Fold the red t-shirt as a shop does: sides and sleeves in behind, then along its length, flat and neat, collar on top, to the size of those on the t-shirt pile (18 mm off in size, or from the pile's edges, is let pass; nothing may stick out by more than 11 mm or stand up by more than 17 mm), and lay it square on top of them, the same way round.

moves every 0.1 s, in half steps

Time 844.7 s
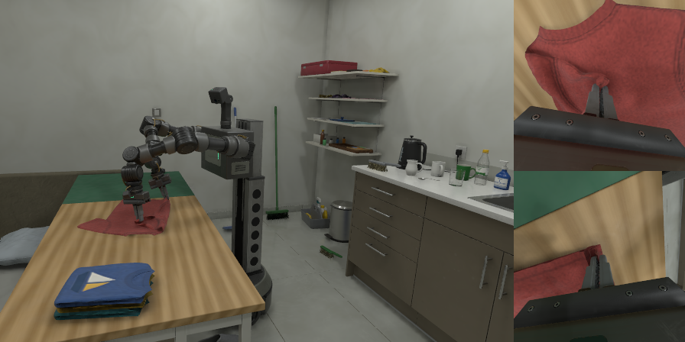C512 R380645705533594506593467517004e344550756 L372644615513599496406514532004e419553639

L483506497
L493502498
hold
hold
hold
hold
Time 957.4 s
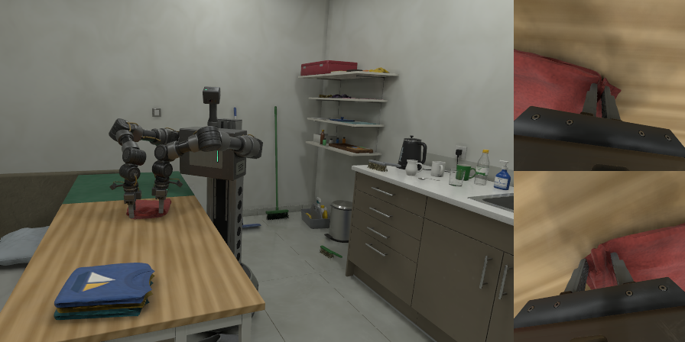C512 R354648644499599511484489598038e330551685 L386645651494600503516504401010e446551639

R498504507504500502495
R498504507504500502500
R499504506504500502495
R498504507506500501500
R498504507506500501495
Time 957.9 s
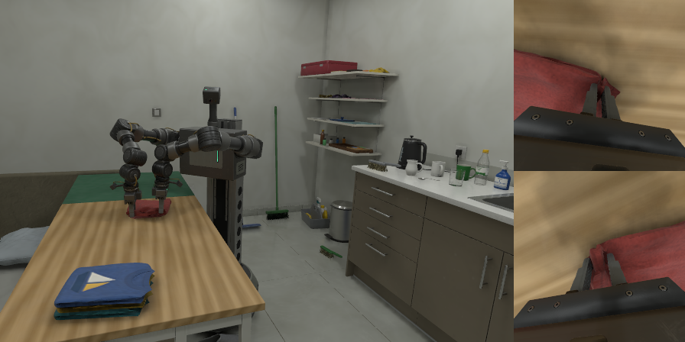C512 R354648645497599515484485597029e332551684 L387645651494600503516504401010e446551639

R498504507506500501500
R499504508506500501495
R499504508507500500500
R498504507508500501495
R498504507
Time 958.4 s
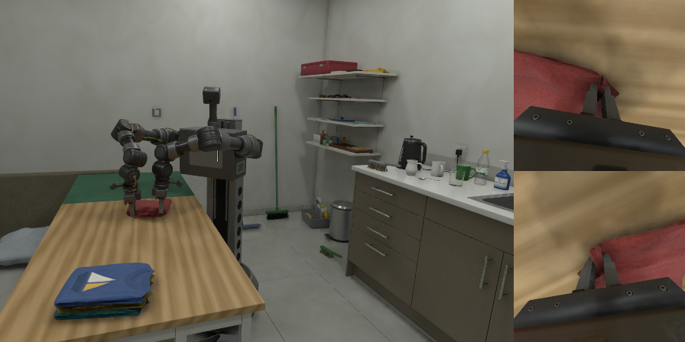C512 R354647647497598521484479596016e334551683 L386645651494600503516504401010e446551639

R499504506504500502495
R499504506
R498504504500500500496
hold
R498504501500500500497
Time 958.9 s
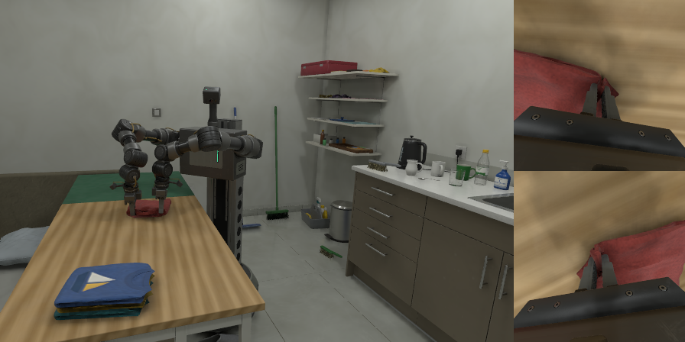C512 R354647647496598522484478596011e334551683 L387645651494600503516504401010e446551639

hold
hold
hold
R498506501500500500497
R498506501500500500505
R500506500
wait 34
R498492501 L500494500
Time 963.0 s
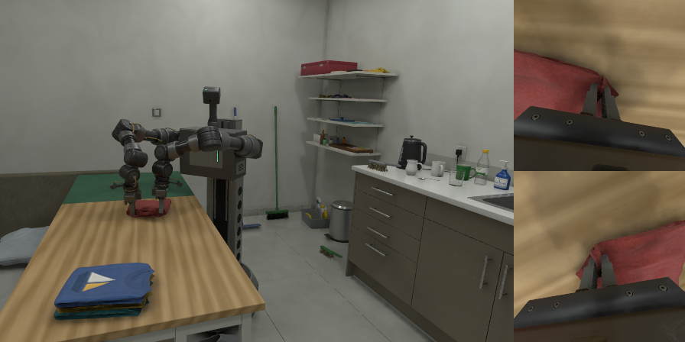C512 R354647647496597522484477596009e335551683 L387645651494600503516504401010e446551639

R498480501 L500484500
R500468503 L498476501
R501464504499500498505 L498470504
R499460506497500500500 L499468506
R498460507494500499500 L500466507499500498500
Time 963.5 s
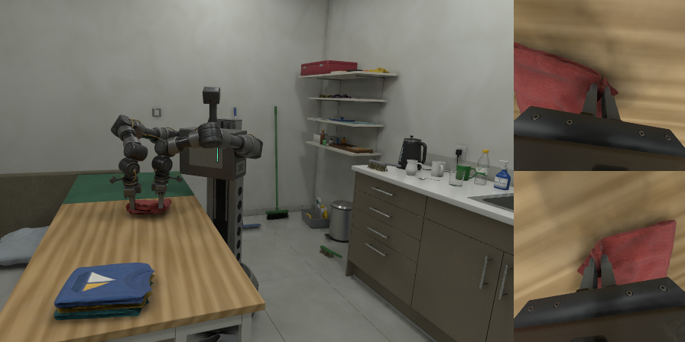C512 R353640648497598521484479596008e333546685 L386639652494600504516504401010e447547640

R499462508489500498500 L499466508497500500500
R497466510486500498500 L497466510497500500500
R497472510486500498500 L498470511497500500500
R499476508485500496500 L498474511496500498500
R499482508485500496500 L500478510494500499500
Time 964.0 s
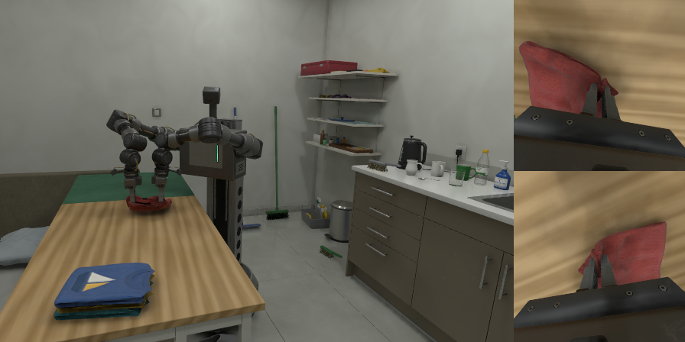C512 R353631650499600509483491598008e325540693 L386630654495600500516501401010e447541642

R499486508486500498500 L499482508e494480512
R499492506492500499500 L499488506
hold
hold
hold
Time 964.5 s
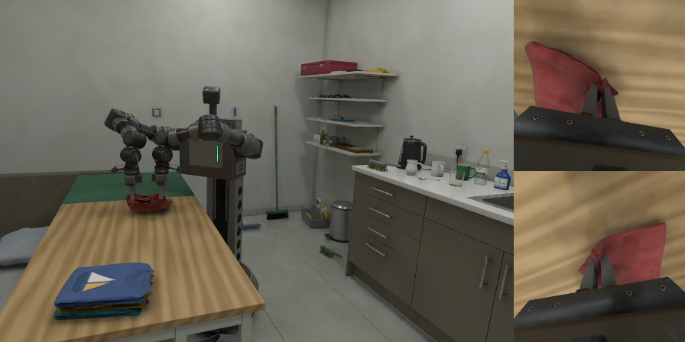C512 R353630651499600504483496599008e320538696 L386629655495600499516500401010e446539644

hold
hold
hold
hold
hold
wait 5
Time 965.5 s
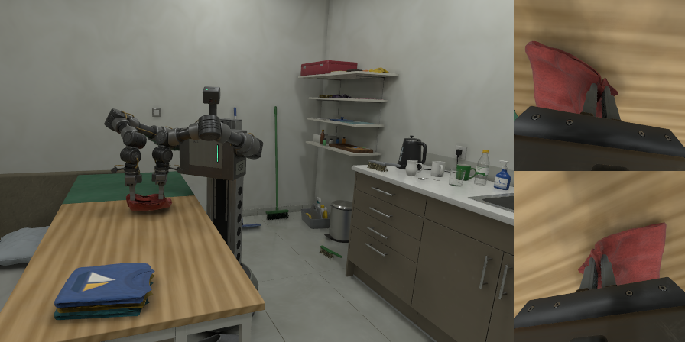C512 R353630651499600504483496599008e320539696 L386629655495600499516500401010e446539644

R500494500e501488502 L500494500
R500482500e501478502 L500482500e498482501
R501468502e501466502 L500468500e498468501
R503458500e498458501 L501458502e498458501
R501446502e500450503 L501448502e501450502
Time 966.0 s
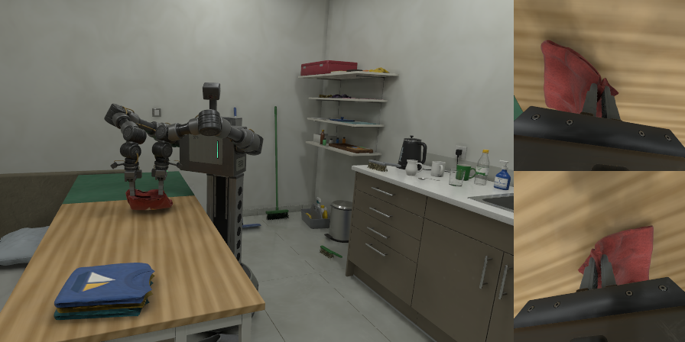C512 R353623651499600504483496599008e321532696 L386621655495600499516500401010e446533644

R502444499e500450503 L501444502e501448502
R500450500e500452503 L500450500e501452502
R500456500e500456500 L500454500e500456500
R500456500e498456501 L502456499e500456500
R500456500e498456501 L500456500e500456500
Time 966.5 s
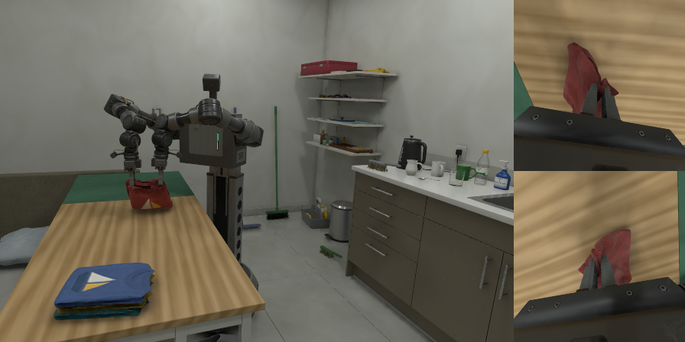C512 R353611651499600504483496599008e321520697 L386609655495600499516500401010e447521644

R500454500e498456501 L500456500e498456501
R500454500e498456501 L500456500e498456501
R500456500e498456501 L500456500e500456500
R500460500e500458500 L501458502e500458500
R500458500e500456500 L501458502e500458500
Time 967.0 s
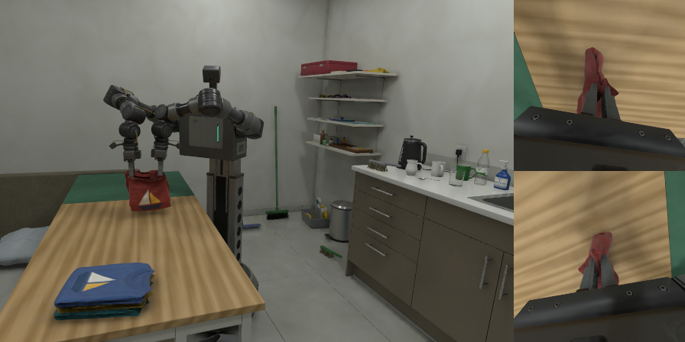C512 R353600651499600504483496599008e321509697 L386598655495600499516500401010e447510644

R501458502e498456501 L502458499e500458500
R501456502e498456501 L500456500e500458500
R500462500e497460500 L500460500e497460500
R500470500e498466497 L501470502e496466498
R500484500e499480498 L500484500
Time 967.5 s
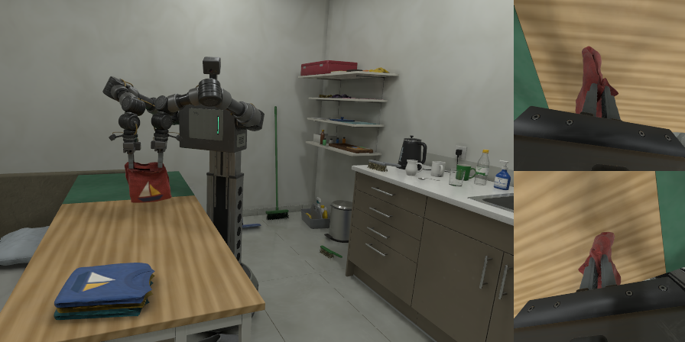C512 R353590652499600504483496599008e321499696 L386589655495600499516500401010e446499644

L500496500
hold
hold
hold
hold
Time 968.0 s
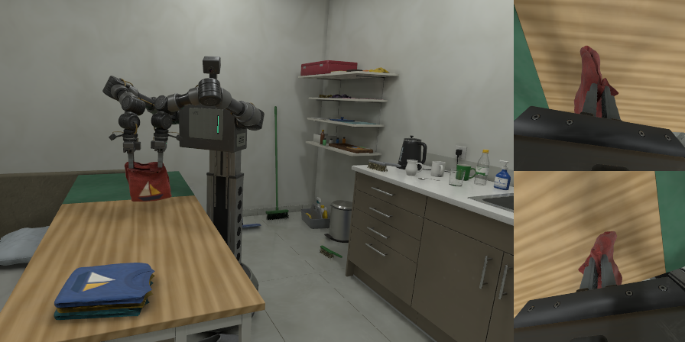C512 R353590651499600504483496599008e321498696 L386589655495600499516500401010e446499644

hold
hold
hold
hold
hold
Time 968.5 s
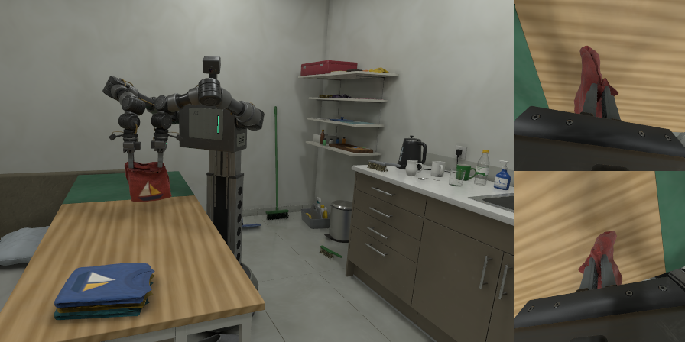C512 R353590651499600504483496599008e321498696 L386589655495600499516500401010e446499644

hold
hold
hold
hold
R506498498496504501500 L506498495496502501500
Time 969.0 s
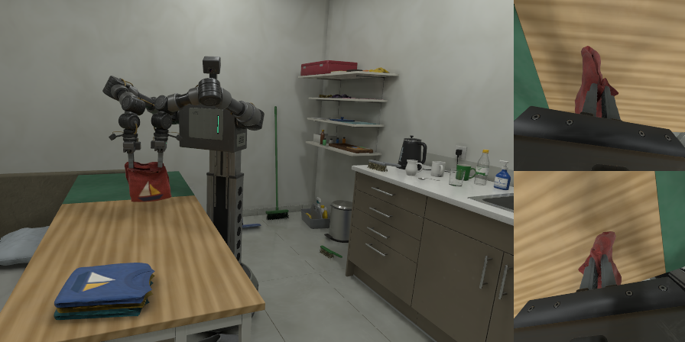C512 R353590651499600504484496599008e321498696 L386589655495600499516500401010e446499644

R515494497491508501500 L512496489493506500500
R521492495488510501500 L518496484490510500500
R524492495487512499500 L521494482489512498500
R525492494486514501500 L525494480487514499500
R525492494484516502500 L525494477484516499500
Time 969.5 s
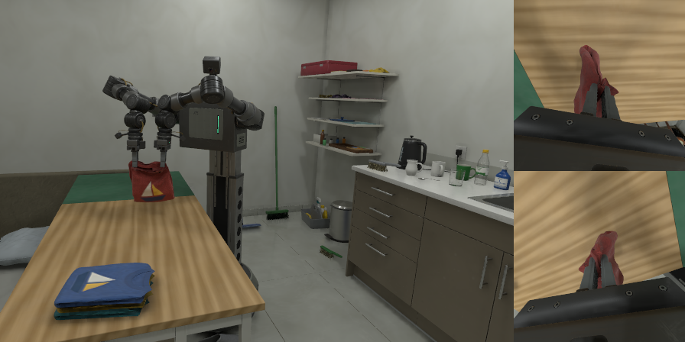C512 R358589650498600493494507600008e320498697 L390588651494599490506491401010e449496643

R529490492482518503500 L528496474483516500500
R531488492481518501500 L530494473483516500500
R533488491481518501500 L530492473483518500500
R533488491481520501500 L530492473482520499497
R533488491481520501500 L532492472482520499500e522478499
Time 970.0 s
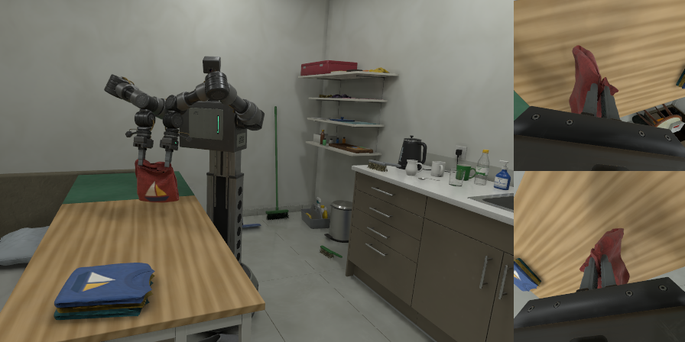C512 R366586648494597478510523597008e323496695 L398586644492597476491475404009e454492642

R531488492481520501500 L530492470483518500500e523478498
R531488492481518501500 L529492472483518500500
R531490492482518503500 L528494474483518500500
R530490493482518503500 L527494476484516499500
R527490493484516502500e541482485 L525494477484516499500
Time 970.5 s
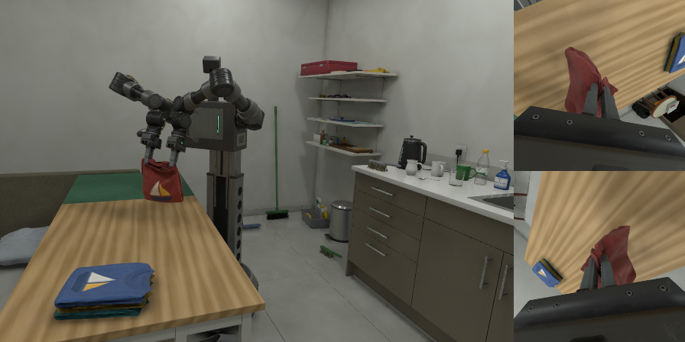C512 R374583646488592464525538589008e331493691 L405585637487592464477462411008e460488641

R524490495484514502500e542478489 L522494479486514501500
R521490495486514501500e543476491 L520494483487514499500
R519492496488512501500e541476492 L518494484489512498500
R516492495491510501500e538478495 L515494487490510500500
R509496499494506502500e525486497 L509498491
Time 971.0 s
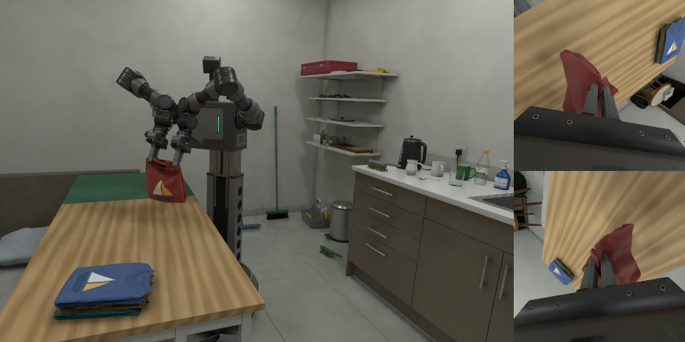C512 R379581644483588456533547582008e341488689 L409583632483588456468453418008e464486640

hold
hold
hold
hold
hold
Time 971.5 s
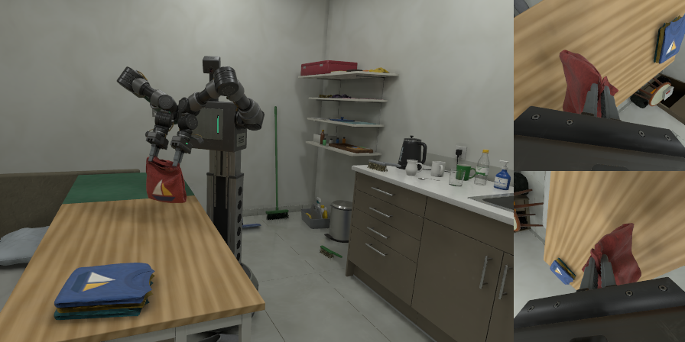C512 R378581644483588456533547582008e342487689 L409583632483588456468453418008e465486640

hold
hold
hold
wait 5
B498500500
B490500500
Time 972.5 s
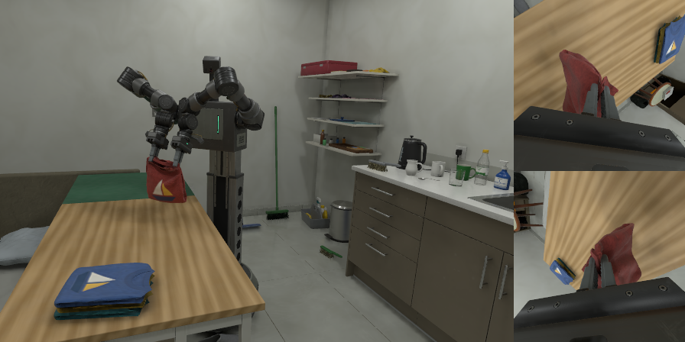C512 R379582645483588456533547582008e342487689 L410584633483588456468453418008e465486640

B478500500
B465500500
B455500501
B446500501
B440500501
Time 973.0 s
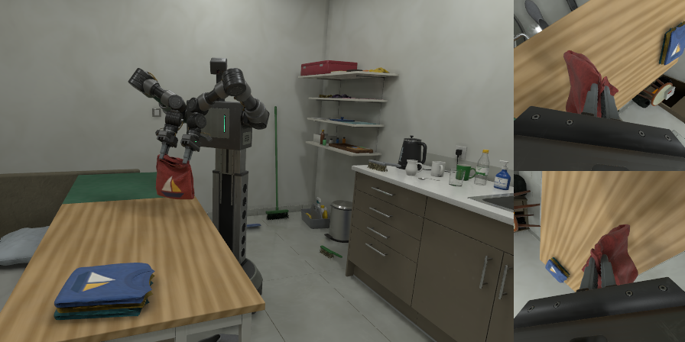C512 R387581665483588456533547582008e350487707 L418583653483588456468453418008e472486658

B435500500
B434500500
B434500501
B437500501
B442500501
